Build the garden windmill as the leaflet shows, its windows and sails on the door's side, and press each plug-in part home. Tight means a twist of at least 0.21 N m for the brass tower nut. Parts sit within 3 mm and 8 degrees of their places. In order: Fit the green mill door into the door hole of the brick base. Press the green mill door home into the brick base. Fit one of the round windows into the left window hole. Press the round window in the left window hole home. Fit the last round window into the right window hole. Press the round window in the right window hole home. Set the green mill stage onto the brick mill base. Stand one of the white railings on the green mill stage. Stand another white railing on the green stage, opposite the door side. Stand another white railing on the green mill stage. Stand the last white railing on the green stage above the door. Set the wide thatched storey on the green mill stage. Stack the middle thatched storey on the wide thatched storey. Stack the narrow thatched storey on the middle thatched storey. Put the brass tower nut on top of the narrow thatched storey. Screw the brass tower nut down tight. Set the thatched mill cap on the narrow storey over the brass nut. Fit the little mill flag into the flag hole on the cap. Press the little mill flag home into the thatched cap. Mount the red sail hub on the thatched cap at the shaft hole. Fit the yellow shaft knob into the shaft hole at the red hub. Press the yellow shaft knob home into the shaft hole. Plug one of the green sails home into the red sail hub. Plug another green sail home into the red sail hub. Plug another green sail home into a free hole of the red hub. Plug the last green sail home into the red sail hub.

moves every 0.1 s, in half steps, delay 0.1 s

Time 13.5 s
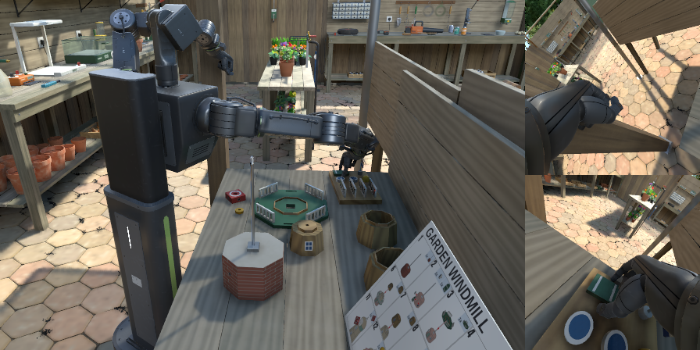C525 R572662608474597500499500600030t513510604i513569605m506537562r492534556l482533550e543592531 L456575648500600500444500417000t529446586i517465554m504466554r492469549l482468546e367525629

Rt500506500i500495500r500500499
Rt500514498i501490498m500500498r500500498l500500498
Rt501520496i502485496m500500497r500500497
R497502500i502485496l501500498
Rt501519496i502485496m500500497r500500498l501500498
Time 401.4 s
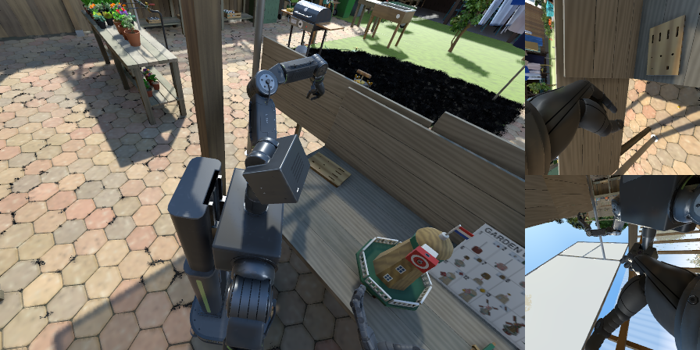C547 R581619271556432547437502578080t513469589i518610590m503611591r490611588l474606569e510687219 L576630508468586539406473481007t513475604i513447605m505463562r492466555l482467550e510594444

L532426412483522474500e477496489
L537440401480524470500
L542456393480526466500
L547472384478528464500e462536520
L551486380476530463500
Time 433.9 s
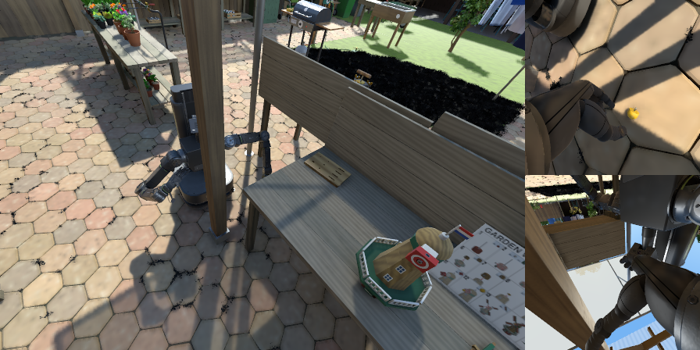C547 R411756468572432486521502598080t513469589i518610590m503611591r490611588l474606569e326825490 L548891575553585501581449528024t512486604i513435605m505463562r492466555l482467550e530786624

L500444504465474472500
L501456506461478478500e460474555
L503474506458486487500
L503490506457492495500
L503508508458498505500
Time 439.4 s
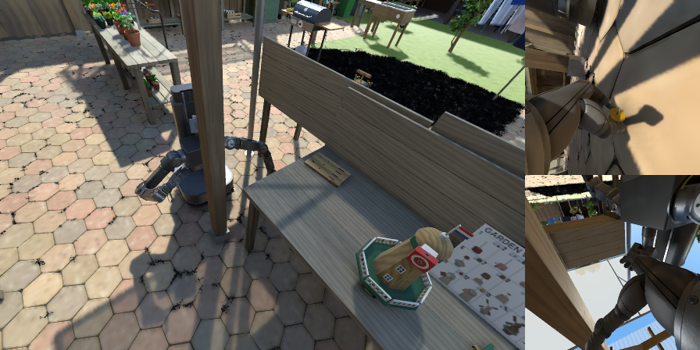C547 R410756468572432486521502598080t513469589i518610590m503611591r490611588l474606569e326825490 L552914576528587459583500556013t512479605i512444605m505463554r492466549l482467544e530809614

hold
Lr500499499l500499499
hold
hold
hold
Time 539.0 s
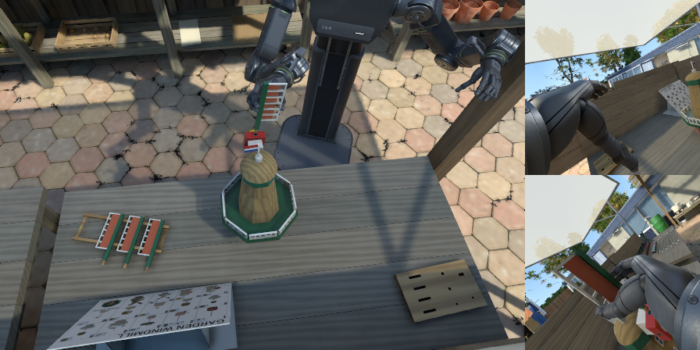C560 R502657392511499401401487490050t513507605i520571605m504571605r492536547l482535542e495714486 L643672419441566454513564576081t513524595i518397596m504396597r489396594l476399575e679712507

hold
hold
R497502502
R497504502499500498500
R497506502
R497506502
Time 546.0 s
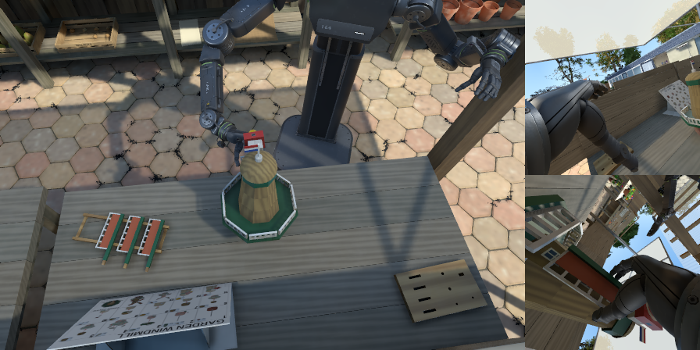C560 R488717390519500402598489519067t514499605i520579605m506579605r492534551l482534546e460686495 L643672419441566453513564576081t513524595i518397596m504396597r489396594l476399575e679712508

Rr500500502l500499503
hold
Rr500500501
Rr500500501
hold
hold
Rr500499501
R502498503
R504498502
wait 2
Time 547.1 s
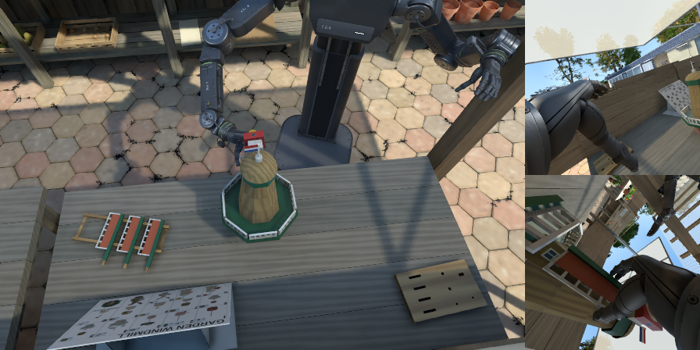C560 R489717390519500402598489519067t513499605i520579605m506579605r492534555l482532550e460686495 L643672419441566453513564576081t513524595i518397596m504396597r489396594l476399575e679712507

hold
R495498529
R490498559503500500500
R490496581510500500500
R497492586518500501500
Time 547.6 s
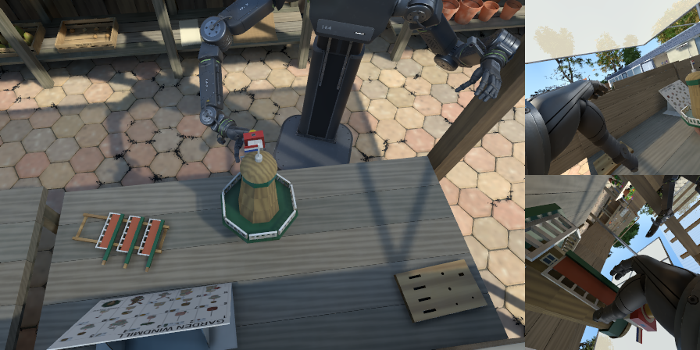C560 R488717395519501402598489518067t513499605i520579605m506579605r492534555l482532550e458686499 L643672418441566454513564576081t513524595i518397596m504396597r489396594l476399575e679712507

R509488579528502501500
R518486572540502502500
R527482570552504502500
R534480573561504503500
R538484577566506504500
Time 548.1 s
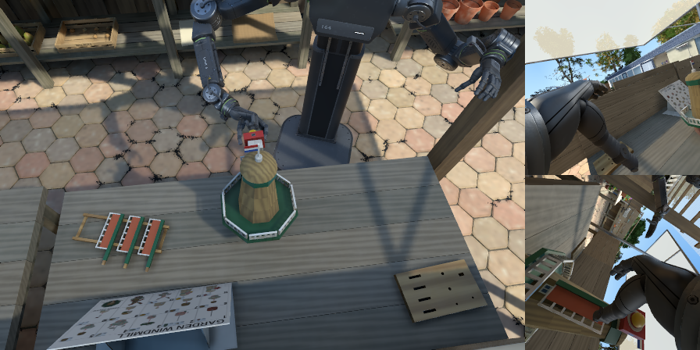C560 R491715411516527405598486513067t513499605i520579605m506579605r492534555l482532550e449676514 L643672419441566453513564576081t513524595i518397596m504396597r489396594l476399575e679712507

R538490577568506503500
R535506574568506503500
R534522570565506502500
R531542565562506502500
R530560561561504503500
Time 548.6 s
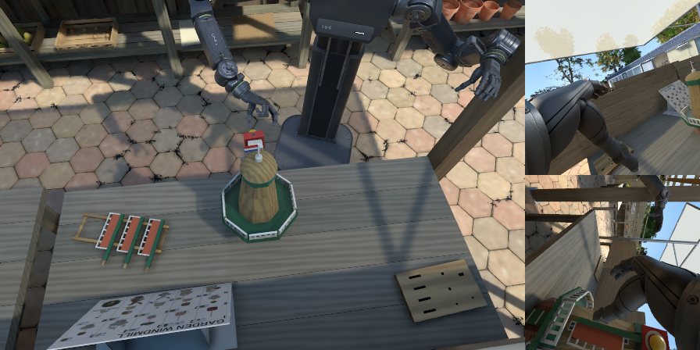C560 R498717427512568427599484501067t513499605i520579605m506579605r492534555l482532550e446660519 L643672419441566453513564576081t513524595i518397596m504396597r489396594l476399575e679712507

R530582561559504504500e510482457
R530600561559504504500e510504451
R528614559558506503500e512526447
R528618559558506503500e517538444 Le498500501
R528622559555506502500e520550444
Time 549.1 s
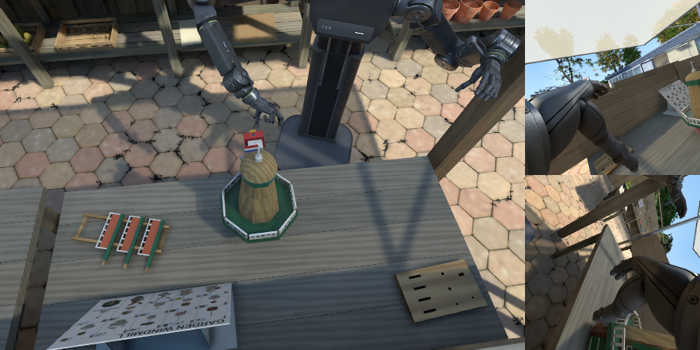C560 R504737440508592461599488492067t513499605i520579605m506579605r492534555l482532550e448656511 L643672419441566453513564576081t513524595i518397596m504396597r489396594l476399575e679712507

R530618558555504502500e524558443
R527606550548504503500e527552443
R522586541540504502500e528544448
R514554527524502502500
R507526515
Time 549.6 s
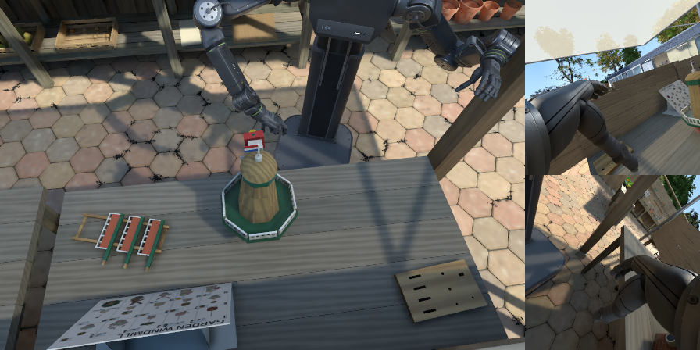C560 R510760451506600496599494485067t513499605i520579605m506579605r492534555l482532550e453667499 L643672419441566453513564576081t513524595i518397596m504396597r489396594l476399575e679712507

hold
hold
R500500503500500500500
hold
B501499500
B504496500
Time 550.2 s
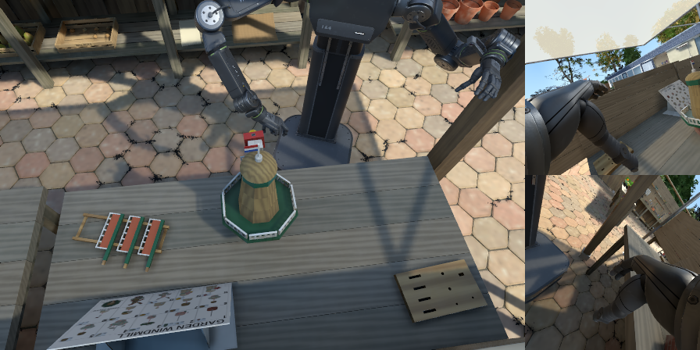C560 R510762452506600499599494485067t513499605i520579605m506579605r492534555l482532550e454669497 L643672419441566453513564576081t513524595i518397596m504396597r489396594l476399575e679712507

B510491500
R497500500 B515486500
B520481500
B525476500
B529472500
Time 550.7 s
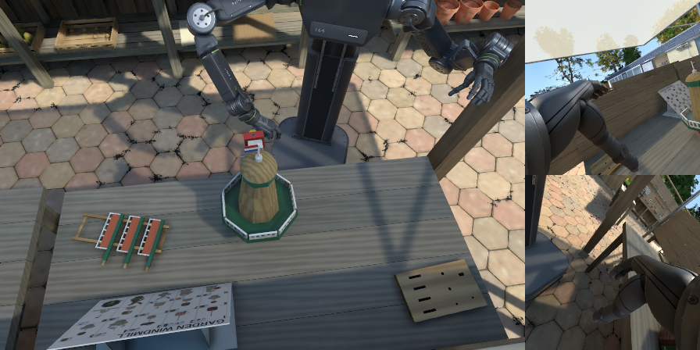C560 R502762447506600499599494485067t513499605i520579605m506579605r492534555l482532550e447669493 L635672414441566453512564576081t513524595i518397596m504396597r489396594l476399575e672712503

B533468500
B537464499
B541461499
B544458500
B547456500
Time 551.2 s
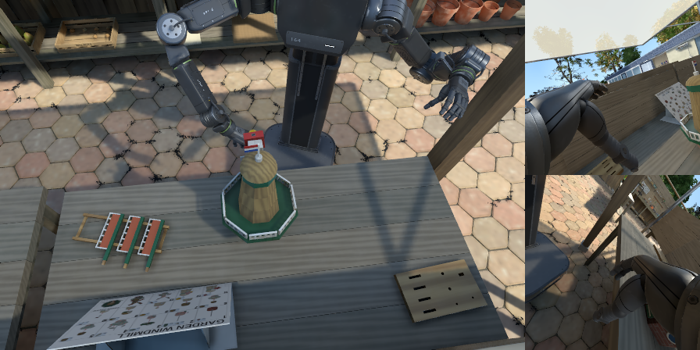C560 R479762434506600499599494485067t513499605i520579605m506579605r492534555l482532550e425669480 L612672400441566454513564575081t513524595i518397596m504396597r489396594l476399575e650712490

B549453500
B551451499
B553450500
B554449500
B554449500
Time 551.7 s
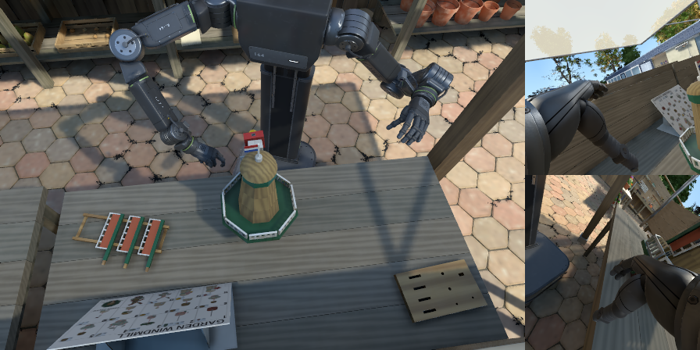C560 R447762414506600499599494485067t513499605i520579605m506579605r492534555l482532550e395669461 L580672380441566454513564575081t513524595i518397596m504396597r489396594l476399575e619712471

B554448499
B553449499
B552450500
B551452500
B549454500
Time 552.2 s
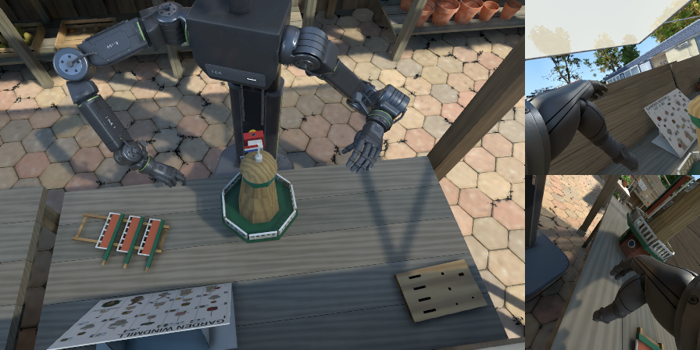C560 R414762394506600499599494485067t513499605i520579605m506579605r492534555l482532550e361669441 L546672360441566454513564575081t513524595i518397596m504396597r489396594l476399575e586712450

B546456499
B543459500
B540462500
B537465500
B532469499
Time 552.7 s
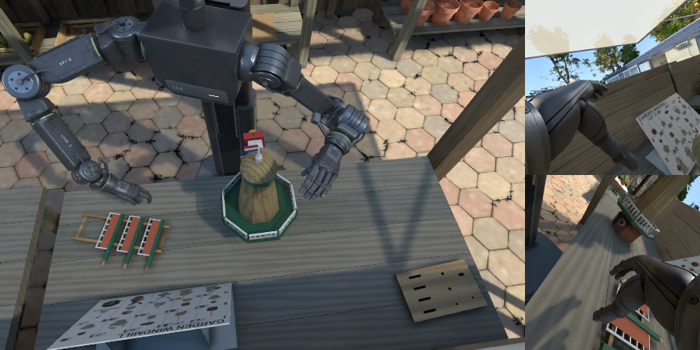C560 R386762377506600499599494485067t513499605i520579605m506579605r492534555l482532550e333668424 L519672343441566454513564575081t513524595i518397596m504396597r489396594l476399575e558712433

B528473500
B523478500
B519482500
B514487500
B509492500
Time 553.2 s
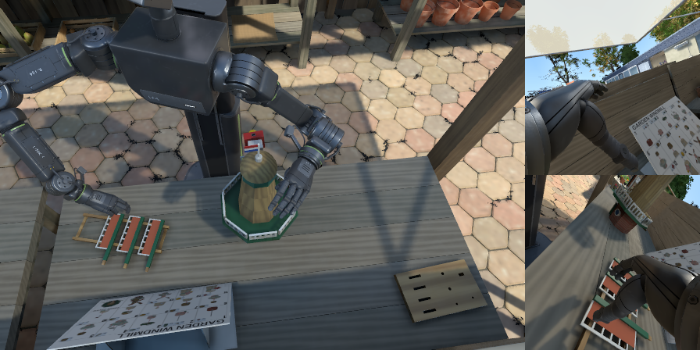C560 R371762368506600499599494485067t513499605i520579605m506579605r492534555l482532550e316668414 L503672334441566454513564575081t513524595i518397596m504396597r489396594l476399575e541712423

hold
hold
hold
R495498481t499502500m499499500
R485500458t500508501i500497501m499496500r500500499
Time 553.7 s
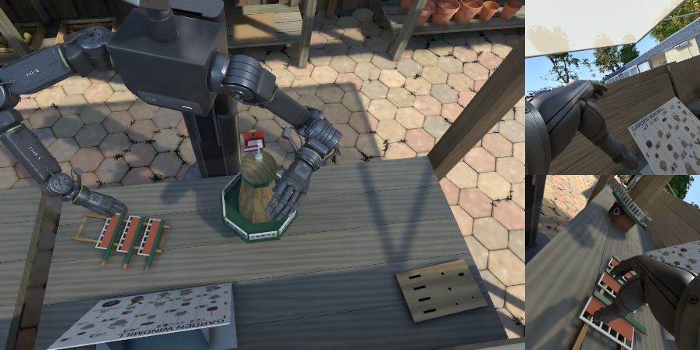C560 R370762367506600499599494485067t513499605i520579605m506579605r492534555l482532550e313668412 L503672333441566454513564575081t513524595i518397596m504396597r489396594l476399575e538712421

R477500432t500502500i500499500m500499500r499500500
R474500419t500499500m500501500
R477498422r500500501
R481498436
R488498461
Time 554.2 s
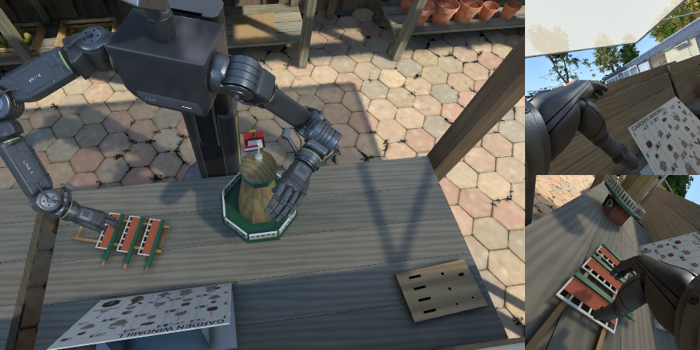C560 R365762353506600499599494485064t513501605i520578606m505578605r491534556l482533550e317672406 L502672332441566454513564575081t513524595i518397596m504396597r489396594l476399575e538712421

R494498482
hold
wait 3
R498500501
hold
R498500501
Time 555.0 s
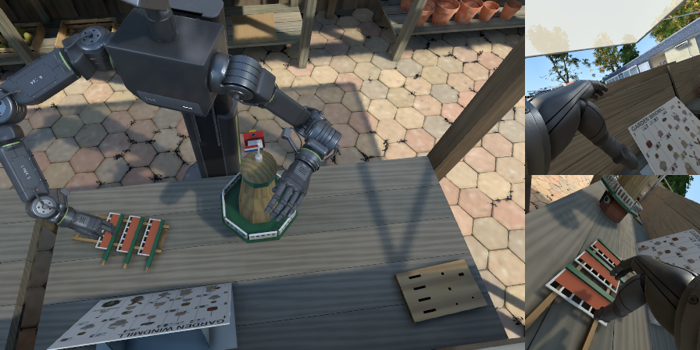C560 R364762349506600499599494485064t513501605i520578606m505578605r492534556l482533550e319673404 L502672332441566454513564575081t513524595i518397596m504396597r489396594l476399575e538712421

R498500501
hold
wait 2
R500518503501500502500
R500536503
R498548501
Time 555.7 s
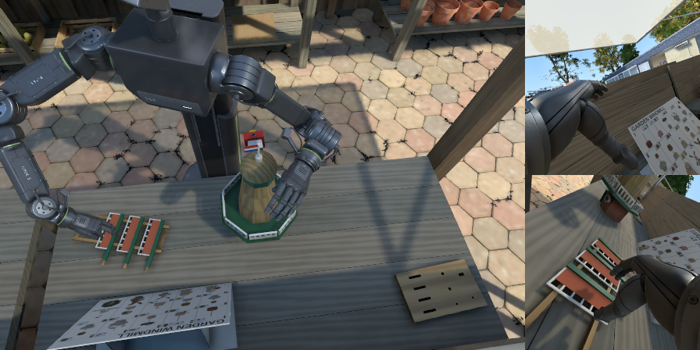C560 R364764349505600499599495485064t513501605i520578606m505578605r492534556l482533550e319673404 L502672333441566454513564575081t513524595i518397596m504396597r489396594l476399575e538712421

R498550501
R500548503
R501542502
R500528503
hold
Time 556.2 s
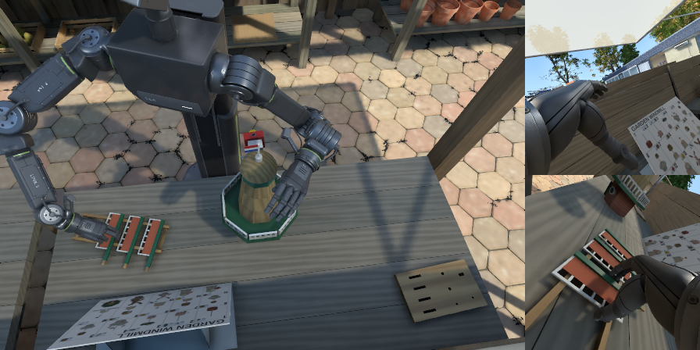C560 R364774349505600500599495485064t513501605i520578606m505578605r492534556l482533550e323681402 L502672332441566454513564575081t513524595i518397596m504396597r489396594l476399575e538712421

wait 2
R501500502
hold
Rt500503500i500495500m500495500
Rt500509500i500490500m500489500
Rt500510500i500489500m500488500
Rt500510500i500495500m500495500
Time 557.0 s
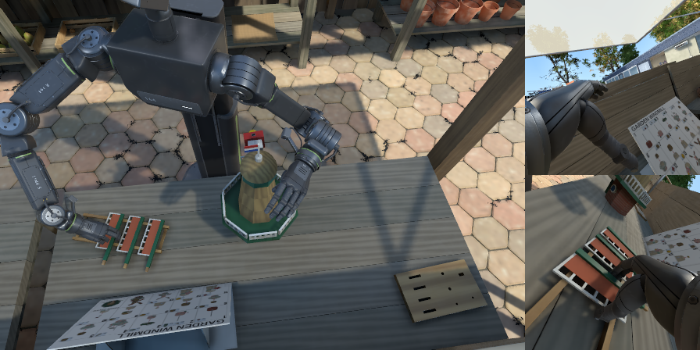C560 R364775349505600499599495485057t513504605i520573606m505573605r492534556l482533550e323682402 L502672332441566454513564575081t513524595i518397596m504396597r489396594l476399575e538712421

Rt500503500i500500499m500499500r500500499
Rt501511500i499496500m500496499r500500498l501501499
Rt501519498i499491499m500491497r500500497l501501498
Rt501521498i499490500m500490498
Rt501522497i500489499m500489498r500500498l500500498
Rr500500498l500500498
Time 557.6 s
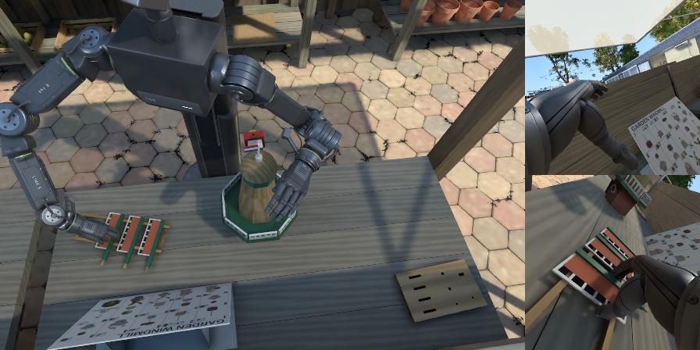C560 R364775349505600499599495485051t513507605i520571605m505570605r492534553l482533548e323682402 L502672332441566454513564575081t513524595i518397596m504396597r489396594l476399575e538712421

Rm500488498r500500498
Ri499489499r500500498l500501498
hold
Rm499489498r500500498l500501498
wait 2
R498470501r500501498l500501499
R498442501
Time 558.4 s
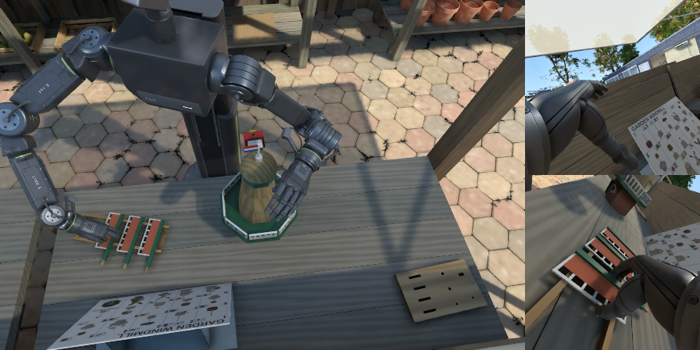C560 R364775349505600499599495485051t513507605i520570605m505570605r492534549l482535544e323682402 L502672332441566454513564575081t513524595i518397596m504396597r489396594l476399575e538712421

R500416500499506493500
R506404501502512486500
R509404498502522476500r499501499
R510408497502528470500
R512410496502536463500
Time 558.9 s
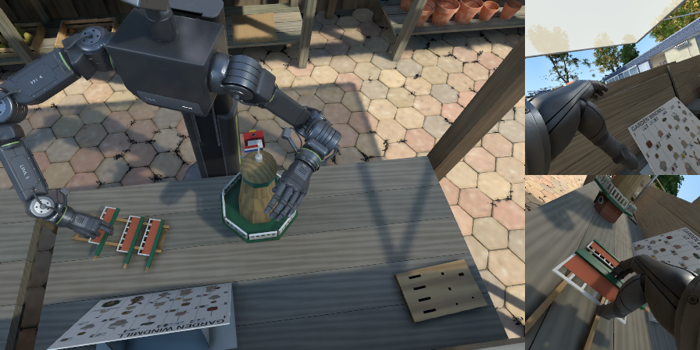C560 R364760348511599499597489479051t513507605i520570605m505570605r492535547l482536543e318673406 L502672333441566454513564575081t513524595i518397596m504396597r489396594l476399575e538712421

R513404495502542458500
R515400493501546453500
R515398493503546452500
R516400495503546452500
R516400495503546452500
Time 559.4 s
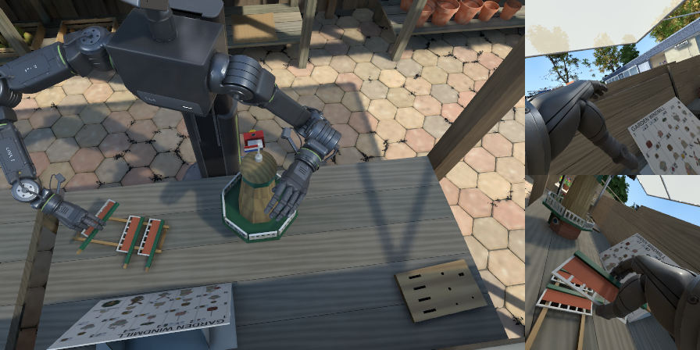C560 R368739347538592493580463452051t513507605i520570605m505570605r491535547l482536543e311670419 L502672333441566454513564575081t513524595i518397596m504396597r489396594l476399575e538712421

R518400496501546453500
R518400496500548452500
R518400496500548452500
R519400495502548450500
R519400495503546452500
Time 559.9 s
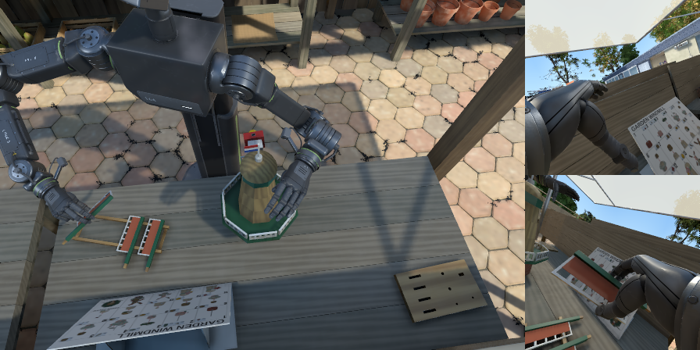C560 R373718345562575477543443430050t513507605i520570605m505570605r491535547l482536543e307671432 L502672333441566454513564575081t513524595i518397596m504396597r489396594l476399575e538712421

R520404497503546455500
R519416498502540460500
R516432500501532466500
R506458501501522479500
hold
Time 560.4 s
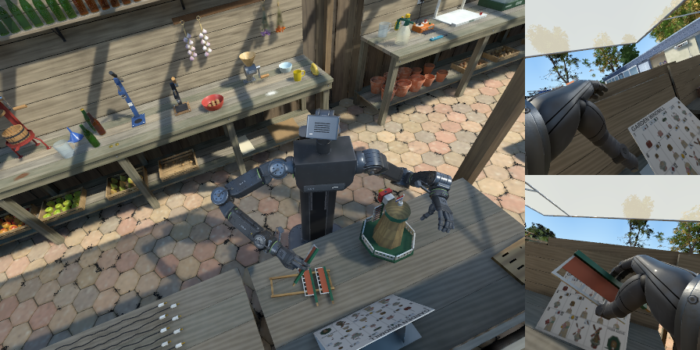C547 R512766375580555476520437425050t513507605i520570605m505570605r491535547l482536543e421749455 L636740394454566441495564576081t513524595i518397596m504396597r489396594l476399575e650780489

R498494501
hold
R501498502499500498500
Rt500521497r500501500
hold
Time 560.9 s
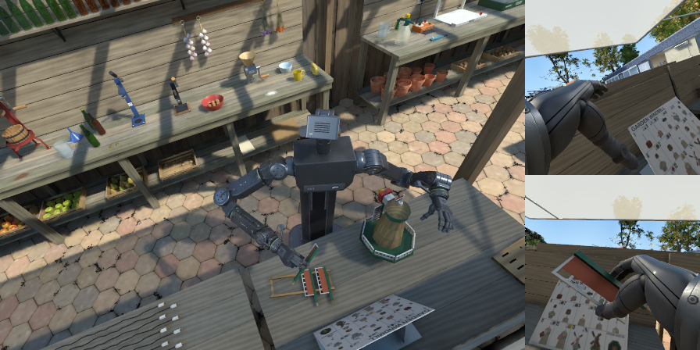C547 R512763374581551472513437423050t513507605i520570605m505570605r491535547l482536543e422754458 L636740394454566441495564576081t513524595i518397596m504396597r489396594l476399575e650780489

R499500503
hold
B495503500
B488507500
B481512500
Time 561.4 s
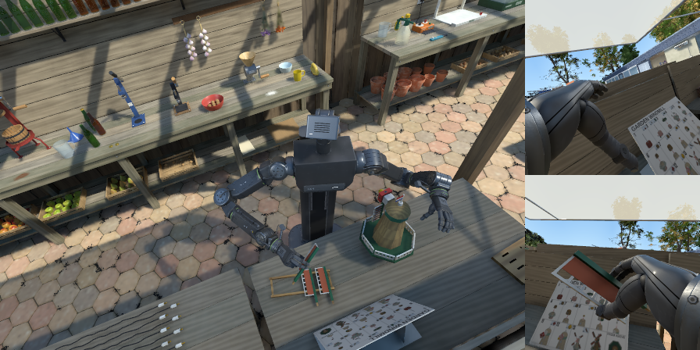C547 R512764375581551472513437423051t512507605i520570605m505570605r491536547l482536543e423754458 L636740394454566441495564577081t513524595i518397596m504396597r489396594l476399575e650780489

B475515500
B469519500
B464522500
B460525500
B455528500
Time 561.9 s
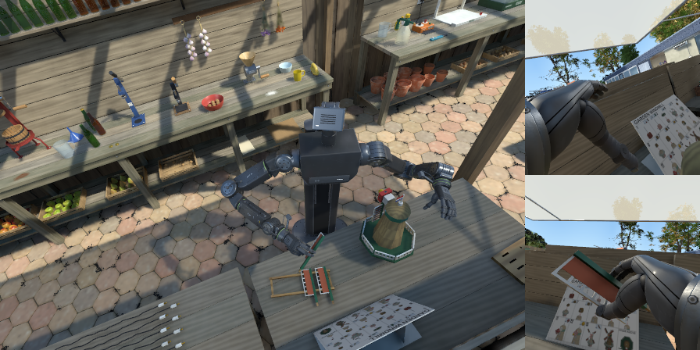C547 R521763389581551472513437423051t512507605i520570605m505570605r491536547l482536543e432754473 L645740409454566441495564576081t513524595i518397596m504396597r489396594l476399575e659780503

B450531500
B446533500
B443535500
B441537500
B439538500
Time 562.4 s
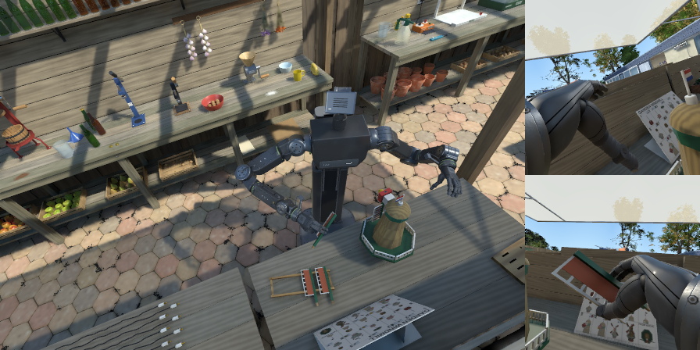C547 R539763415581551472513437423051t512507605i520570605m505570605r491536547l482536543e449754499 L662740435454566441495564576081t513524595i518397596m504396597r489396594l476399575e676780530

B437538500
B437538500
B437539500
B438539500
B439538500
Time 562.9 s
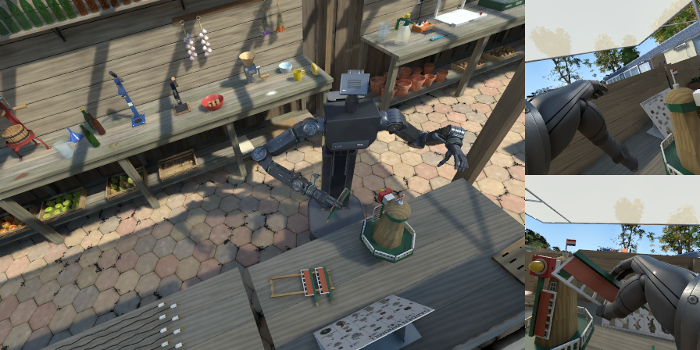C547 R560763448581551472513437424051t512507605i520570605m505570605r491536547l482536543e470754531 L683740468454566441495564576081t513524595i518397596m504396597r489396594l476399575e697780562

B441536500
B443534500
B447532500
Rt502521497 B451531501
B455528501
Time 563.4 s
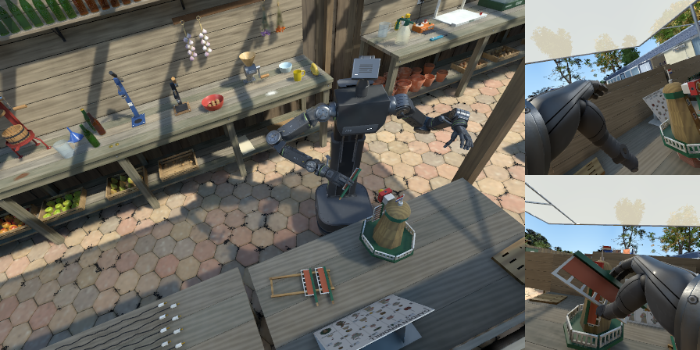C547 R579763479581551472513437424051t512507605i520570605m505570605r491536547l482536543e489754562 L703740498454566441494564576081t513524595i518397596m504396597r489396594l476399575e717780593

B460525500
B465521500
B470518500
B476515500
B483511500
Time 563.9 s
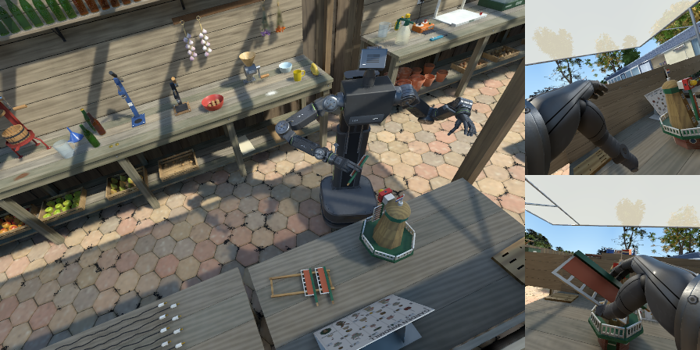C547 R593763499581551472513437424051t513507604i520570605m505570605r491536547l482536543e502754582 L716740519454566441494564576081t513524595i518397596m504396597r489396594l476399575e730780613

B489507500
hold
hold
hold
R502474486503508492500
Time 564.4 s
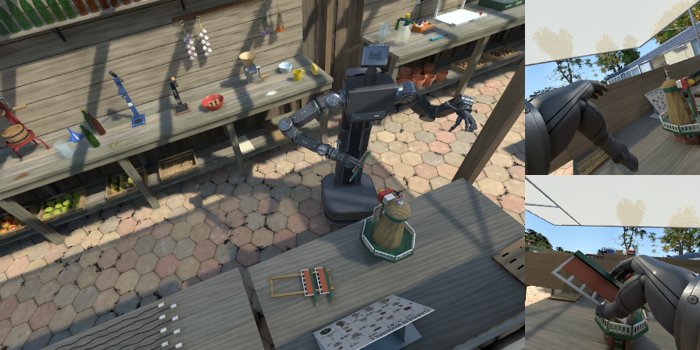C547 R596763504581551472513437424051t513507604i520570605m505570605r491536547l482536543e506754587 L720740524454566441494564576081t513524595i518397596m504396597r489396594l476399575e733780618

R512446473504516485500
R518414457506526475500
R519396445508534468500
R518386437510538463500
R519382435511540460500
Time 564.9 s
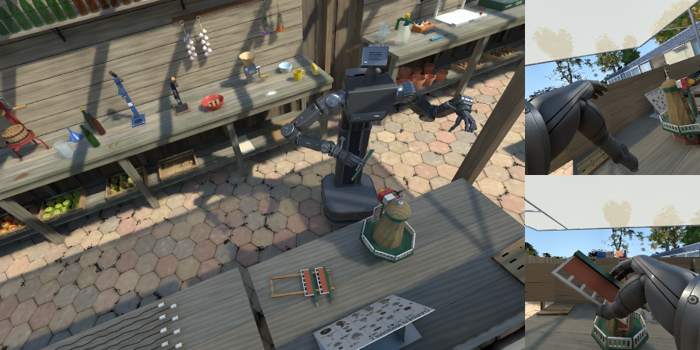C547 R598752497583543464497439421051t513507604i520570605m505570605r491536547l482536543e512765583 L719740524454566441494564576081t513524595i518397596m504396597r489396594l476399575e733780618

R521384434511542460500e637582404
R522388433511544460500
R524402432512544459500
R526420431512544458500
R528442426512544458500e663512423
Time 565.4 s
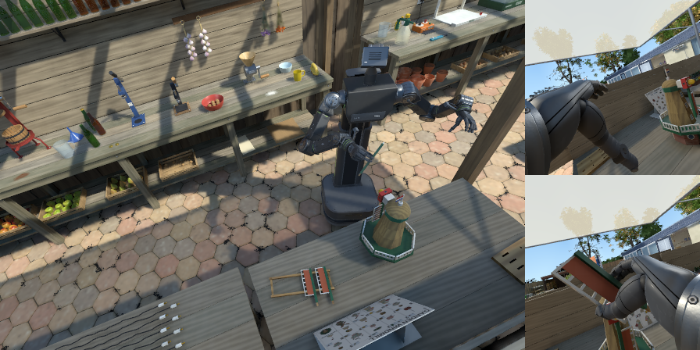C547 R603728481579524443459452423051t513507604i520570605m505570605r491536547l482536543e539781564 L719740523454566441494564576081t513524595i518397596m504396597r489396594l476399575e733780618

R531458423513546455500e645494433
R532476420513550455500e625478442
R534490419514552452500e610466446
R533504417514552452500e606462453
R534514419512550453500e600454455
